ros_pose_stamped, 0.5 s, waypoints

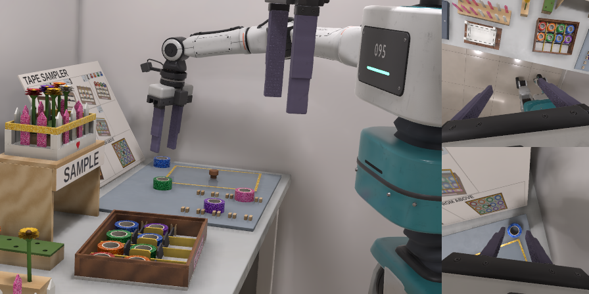R 442 -711 64, 8 -7 -99, -69 -72 -1, 57. L 345 188 336, 0 0 -100, 0 -100 0, 128. Camera 557 1064 458, -15 -97 -21, -99 14 6
right_pose: {position: {x: 0.4423, y: -0.7112, z: 0.0635}, orientation: {x: 0.927, y: -0.371, z: 0.050, w: 0.017}}
right_gripper: {position: 0.0568}
left_pose: {position: {x: 0.3453, y: 0.1875, z: 0.3364}, orientation: {x: 1.000, y: 0.001, z: 0.000, w: 0.000}}
left_gripper: {position: 0.1280}

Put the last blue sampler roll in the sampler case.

right_pose: {position: {x: 0.4435, y: -0.7101, z: 0.0383}, orientation: {x: 0.927, y: -0.372, z: 0.050, w: 0.018}}
left_pose: {position: {x: 0.3455, y: 0.1875, z: 0.3361}, orientation: {x: 1.000, y: 0.001, z: 0.000, w: 0.000}}
